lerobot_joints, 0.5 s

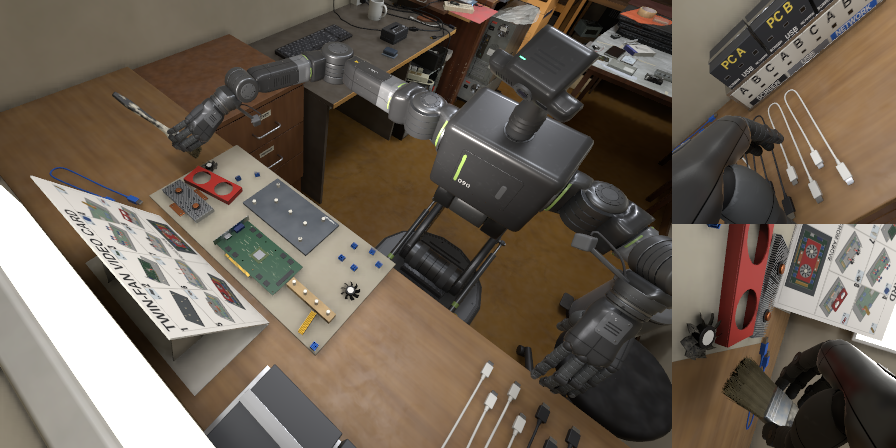R joints 98 95 -83 84 91 -28 -75, 536 -693 900, 52 -69 -51, 77 63 -7, 32, tips 15 23 124, 22 71 125, 5 70 125, -12 65 122, -28 68 109. L joints 99 73 -50 133 82 -98 55, 420 280 958, 0 0 -100, -100 0 0, 96, tips 15 12 123, 21 -106 124, 4 -106 125, -13 -107 122, -28 -104 102. Torso joints 141. Base. Camera 829 60 1531, -48 -33 -81, -66 75 9
{"right_j1.pos": 98.1, "right_j2.pos": 95.1, "right_j3.pos": -82.9, "right_j4.pos": 83.8, "right_j5.pos": 91.3, "right_j6.pos": -28.3, "right_j7.pos": -74.9, "right_grip.pos": 34, "right_thumb_x.pos": 15.3, "right_thumb_y.pos": 23.1, "right_thumb_z.pos": 124.4, "right_index_x.pos": 21.7, "right_index_y.pos": 70.5, "right_index_z.pos": 124.9, "right_middle_x.pos": 5.1, "right_middle_y.pos": 70.0, "right_middle_z.pos": 125.1, "right_ring_x.pos": -12.4, "right_ring_y.pos": 65.0, "right_ring_z.pos": 121.9, "right_little_x.pos": -27.7, "right_little_y.pos": 67.5, "right_little_z.pos": 109.4, "left_j1.pos": 99.1, "left_j2.pos": 72.8, "left_j3.pos": -50.1, "left_j4.pos": 132.6, "left_j5.pos": 81.8, "left_j6.pos": -97.6, "left_j7.pos": 55.2, "left_grip.pos": 100, "left_thumb_x.pos": 15.1, "left_thumb_y.pos": 12.0, "left_thumb_z.pos": 123.1, "left_index_x.pos": 21.1, "left_index_y.pos": -105.7, "left_index_z.pos": 124.2, "left_middle_x.pos": 4.0, "left_middle_y.pos": -106.2, "left_middle_z.pos": 125.3, "left_ring_x.pos": -12.5, "left_ring_y.pos": -106.9, "left_ring_z.pos": 121.5, "left_little_x.pos": -28.1, "left_little_y.pos": -104.4, "left_little_z.pos": 102.2, "t1.pos": 141.4, "forward.pos": 0.0, "left.pos": 0.0, "turn_left.pos": 0.0}

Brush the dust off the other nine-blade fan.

{"right_j1.pos": 96.6, "right_j2.pos": 94.2, "right_j3.pos": -87.8, "right_j4.pos": 78.6, "right_j5.pos": 117.8, "right_j6.pos": -24.1, "right_j7.pos": -103.5, "right_grip.pos": 18, "right_thumb_x.pos": 18.3, "right_thumb_y.pos": 63.0, "right_thumb_z.pos": 108.4, "right_index_x.pos": 20.5, "right_index_y.pos": 48.7, "right_index_z.pos": 118.0, "right_middle_x.pos": 5.1, "right_middle_y.pos": 53.9, "right_middle_z.pos": 118.2, "right_ring_x.pos": -12.3, "right_ring_y.pos": 63.9, "right_ring_z.pos": 121.8, "right_little_x.pos": -27.6, "right_little_y.pos": 67.4, "right_little_z.pos": 109.4, "left_j1.pos": 99.1, "left_j2.pos": 72.8, "left_j3.pos": -50.1, "left_j4.pos": 132.6, "left_j5.pos": 81.8, "left_j6.pos": -97.6, "left_j7.pos": 55.2, "left_grip.pos": 100, "left_thumb_x.pos": 15.1, "left_thumb_y.pos": 12.0, "left_thumb_z.pos": 123.1, "left_index_x.pos": 21.1, "left_index_y.pos": -105.7, "left_index_z.pos": 124.2, "left_middle_x.pos": 4.0, "left_middle_y.pos": -106.2, "left_middle_z.pos": 125.3, "left_ring_x.pos": -12.5, "left_ring_y.pos": -106.9, "left_ring_z.pos": 121.5, "left_little_x.pos": -28.1, "left_little_y.pos": -104.4, "left_little_z.pos": 102.2, "t1.pos": 141.4, "forward.pos": -0.1, "left.pos": -0.1, "turn_left.pos": 0.0}
